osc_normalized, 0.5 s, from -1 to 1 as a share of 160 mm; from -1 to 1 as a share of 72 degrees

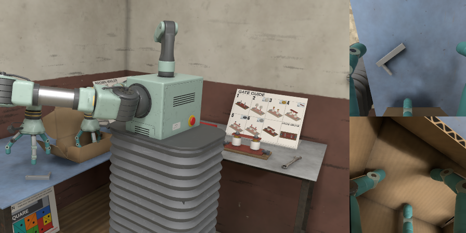R 461 -5 17, 0 1 -100, -9 100 1, 84, tips 0 -50 147, 44 25 146, -43 25 146. L 414 336 87, -1 12 -99, 82 57 6, 142, tips 0 88 139, 70 -40 145, -70 -40 145. Base. Camera -713 1006 590, 54 -80 -25, -82 -57 6

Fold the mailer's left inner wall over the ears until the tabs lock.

[0.001, -0.002, 0.000, 0.000, 0.000, 0.000, -0.30, 0.000, 0.000, 0.000, 0.000, 0.000, 0.000, -0.002, 0.006, -0.005, -0.018, -0.429, 0.209, 0.005, -0.022, -0.006, -1.00, 0.000, 0.108, -0.030, 0.172, -0.097, -0.071, -0.227, -0.127, -0.119, 0.000, 0.000, 0.000]
